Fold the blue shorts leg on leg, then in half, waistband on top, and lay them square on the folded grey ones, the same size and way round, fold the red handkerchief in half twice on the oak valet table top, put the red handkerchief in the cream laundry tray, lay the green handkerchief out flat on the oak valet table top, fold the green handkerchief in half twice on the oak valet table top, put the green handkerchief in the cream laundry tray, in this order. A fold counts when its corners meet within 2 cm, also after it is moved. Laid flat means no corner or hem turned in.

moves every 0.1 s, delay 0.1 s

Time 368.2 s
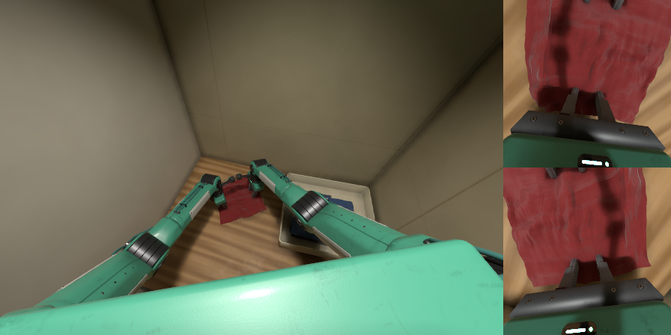C551 R501724382483598493463500593028e546628311 L465724368516599506536500407028e429636282 E491552

hold
hold
R501502498501500500493 L500503498500500500492
hold
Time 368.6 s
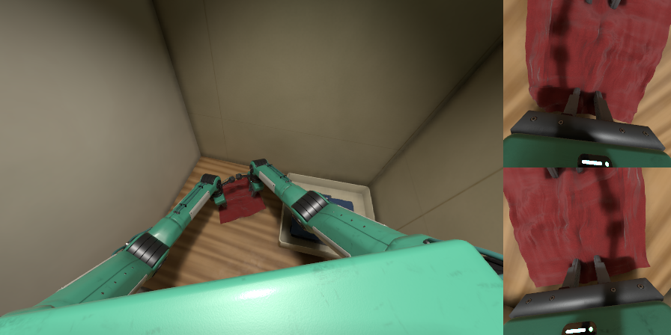C551 R501724382483598493463500593021e546627311 L465724368516598506536500407021e429636282 E491552

R501501498500500500500 L499502498
hold
R500502498
hold
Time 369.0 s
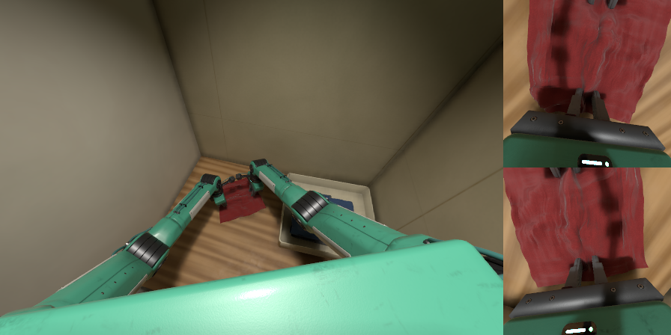C551 R501724382483598494463500593021e546627311 L465724368516598506536500407020e429636282 E491552

hold
R501502498500500500493 L499502499500500500493
R501501498
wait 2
R501501497500500500495 L500502498500500500496
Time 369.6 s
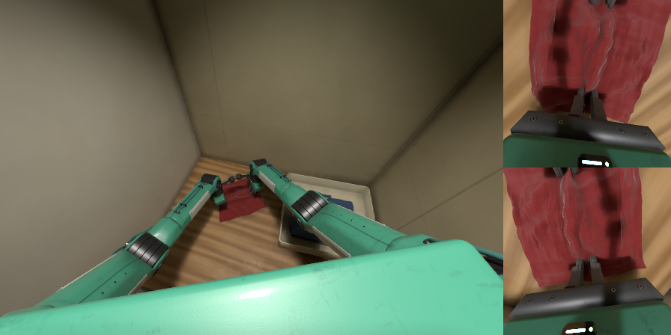C551 R501724382483598493463500593014e546627311 L465724368516598506536500407013e429636282 E491552

hold
R501501497500500500495 L499502498500500500495
L499502498500500500495
hold
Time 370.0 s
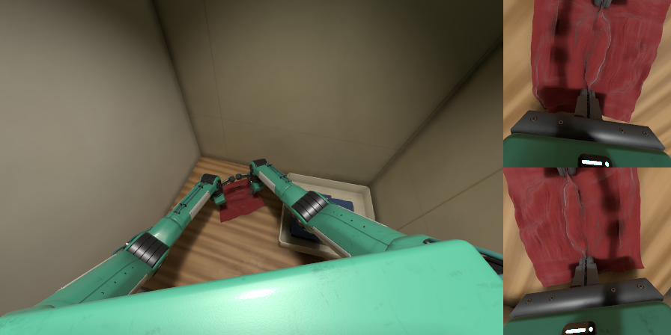C551 R501724382483598494463500593002e546628310 L466724368516598506536500407002e429636282 E491552

R501502497
hold
R501501497
hold
hold
hold
R501502497
hold
R501501497
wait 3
